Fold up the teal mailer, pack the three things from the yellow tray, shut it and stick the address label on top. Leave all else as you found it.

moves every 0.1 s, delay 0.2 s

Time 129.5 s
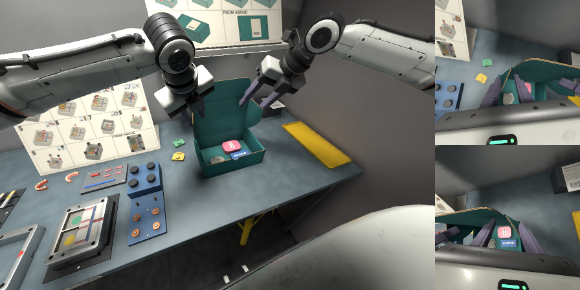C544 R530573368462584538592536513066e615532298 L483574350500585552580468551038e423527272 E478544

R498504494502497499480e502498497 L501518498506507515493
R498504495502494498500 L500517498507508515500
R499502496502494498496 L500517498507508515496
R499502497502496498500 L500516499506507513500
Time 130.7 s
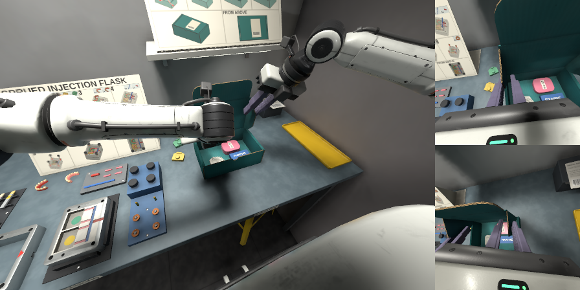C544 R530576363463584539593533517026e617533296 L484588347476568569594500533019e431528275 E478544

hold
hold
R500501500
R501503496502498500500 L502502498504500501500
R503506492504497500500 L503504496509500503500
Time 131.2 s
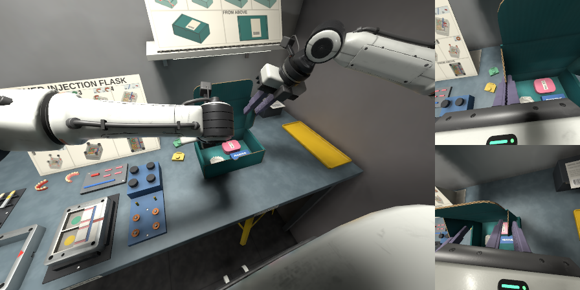C544 R530576363463584539593533517026e617533296 L483588347475568569594500533002e431527275 E478544

R505509488505497500500 L503506495513500505500
R505511485506497499500 L503507494515500506500
R505512485507496499500 L502508494516500506500
R504512487507496500500 L502508495515500506500e518510504
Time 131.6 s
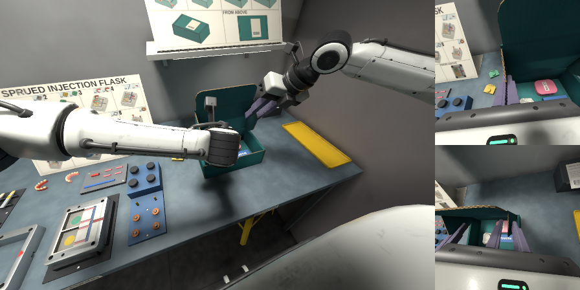C544 R531578360462582542592532522026e620535293 L484590346473558577594500534002e434528275 E478544

R503511490505498500500 L501506497512500505500e517508503
R502509493503499500500 L501504498508500503500e513506502
R501505496502499500500 L501502499504500502500
L501501499
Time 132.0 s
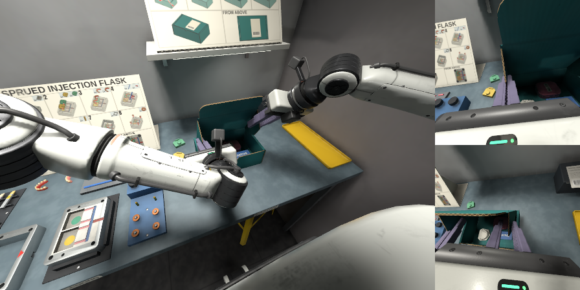C544 R533584354461578549591528529026e625539286 L485593344469535588594500533002e440532277 E478544

R500501500
hold
hold
R500500500
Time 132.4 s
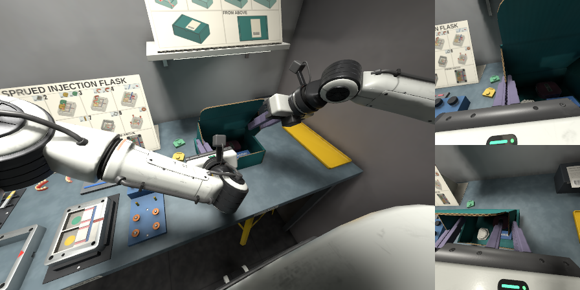C544 R533585354460577549591528530026e626540285 L485593344469533589594500533002e442533277 E478544

R504493496500500500507
R510481488
R517473486500496499512
R523474489500490497500
R525479497501485496513
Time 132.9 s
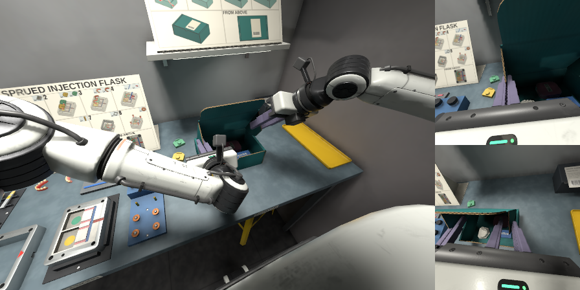C544 R535581351460577549591528530026e627541282 L485593344469533589594500533002e442533277 E478544

R523486503501483495500
R517489508501482495500
R510489512501482495500
R504488516502482494503
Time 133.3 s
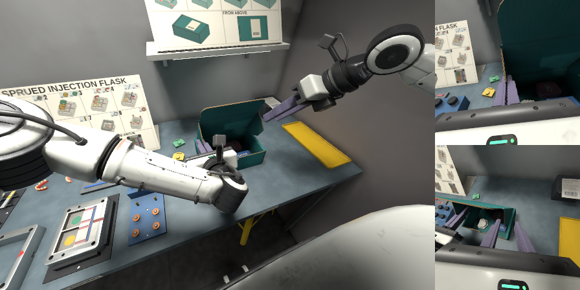C544 R545572349456579542585522548040e630543276 L485593344469533589594500533002e442533277 E478544

R499487518502482494500
R496487519502483495500
R494487520502483495500
R491488518502482494504
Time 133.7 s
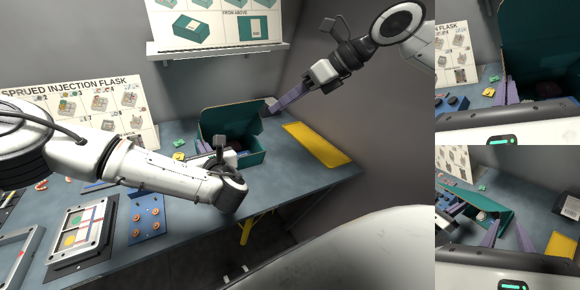C544 R548566355452582531570515570043e627539283 L485593344469533589594500533002e442533277 E478544

R489490515501482494500e479480524
R487491510501483495500e480482520
R485491507502483495500
R482495503502483495504
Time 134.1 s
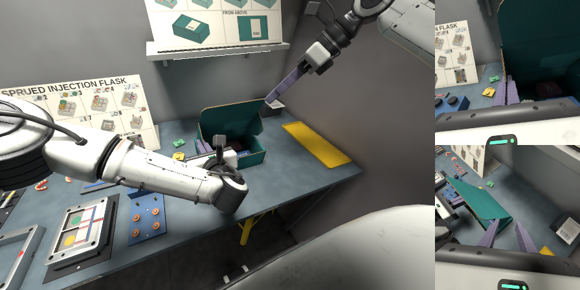C544 R544561363452586518549509586047e618532294 L485593343469533589594500533002e442533277 E478544

R480496499502482495500
R479497495502482495500
R477499492502483495500
R475499491502483495504
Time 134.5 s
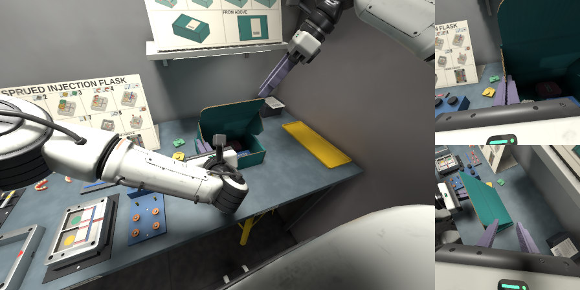C544 R538558364454588509529505596051e609526303 L485593343469533589594500533002e442533277 E478544

R475499490501483495500
R476499490501482495500
R476500490501482495500e475489511
R477500489501483495503
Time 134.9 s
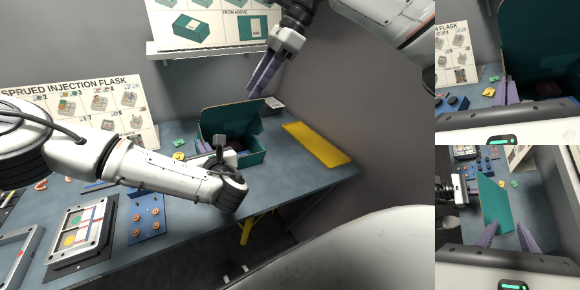C544 R526557360461592499499501600055e599522309 L485593344469533589594500533002e442533277 E478544

R480500486502484496500
R488504482501489497500
R498511480501495498500
R504518481500499500497
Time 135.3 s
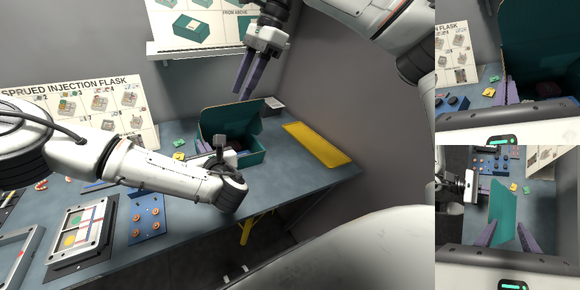C544 R516557355469595491473500596058e589519313 L485593344469533589594500533002e442533277 E478544

R504525485
R503530491499500500491
R501531498e507509499
R498530506500501500493
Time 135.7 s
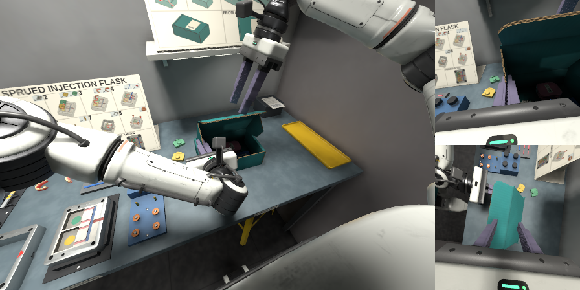C544 R516564348471595491468499595058e594522312 L485594343469531590594499533003e442533277 E478544

R497528512
R496521512
R498512507
hold
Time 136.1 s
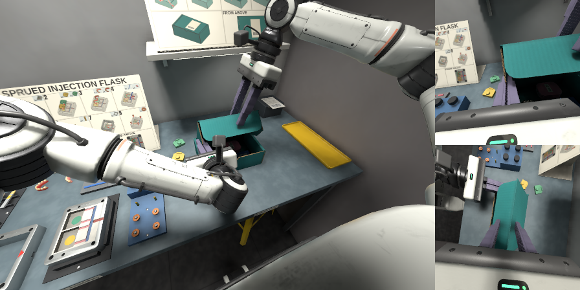C544 R516573348471595490468500595042e595525312 L485593344468532589594500533003e442533277 E478544

R500503502
hold
L500500500500500500512
hold
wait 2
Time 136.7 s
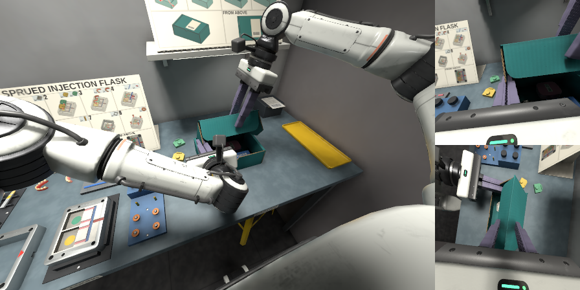C544 R515577350471595490468500595042e594526313 L485593344469533589594500533002e442533277 E478544

hold
hold
L503500492
L508499478
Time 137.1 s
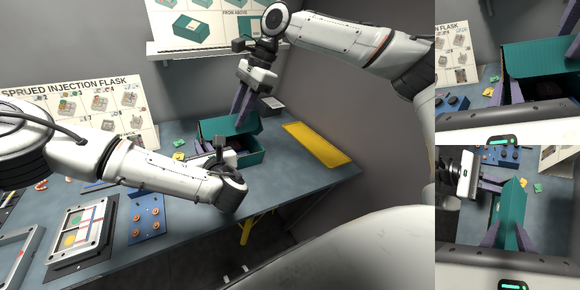C544 R515577350471595490468500595042e594526313 L485593344469533589594500533015e442533277 E478544

L505498467e505499500
L495497463e499494499
R501504500502500501500 L481492470497500499505e481491497
R502508497507501502500 L468487484492500498500e460483492
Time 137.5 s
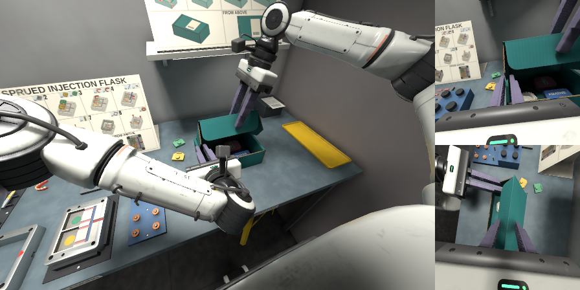C544 R515577350471595490468500595042e594526313 L486593333469533589594500533014e443533277 E478544

R504512493511501504500 L465485495487500497512e451477486
R505515490514501505500 L473484500484500495500e453478482
R505518490516501505500 L481483502483500494508e460481481
R505520490516501505500 L484482502483500494500
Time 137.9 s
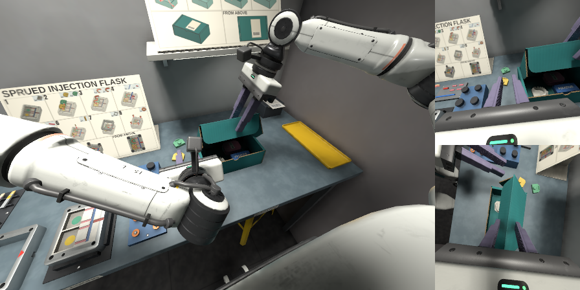C544 R516580348467594502469487594042e601528310 L474587327471546584595501532026e428526274 E478544

R504521491515501505500 L485483502483501494506
R504524492514500505500 L486484503483501495500
R503524494512500504500 L487486503485501495504
R503523496509500503500 L490489502489500496500
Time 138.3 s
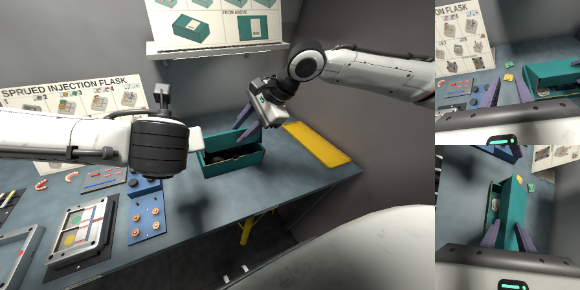C544 R518587344460588525471462588043e613534300 L467579327477568569595500531040e412519266 E478544

R502517496503500501503 L493494501494500498500
R502509496495501499500
R502503496488501497506 L500500500499500500500
R502500495485500495500 L500500500
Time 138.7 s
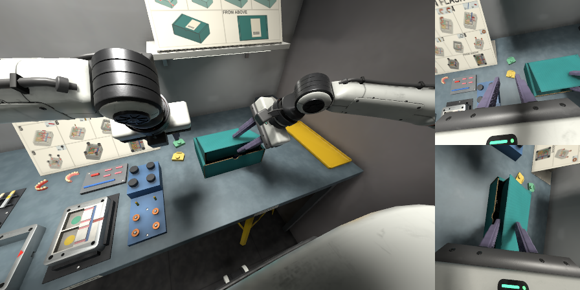C544 R518594341456583534473451583044e619538294 L464575328481579559595500530044e406517261 E478544

R503500493483500494510e485488515
R502499493483500494500
R502501494484500495503
R502505494485500495500
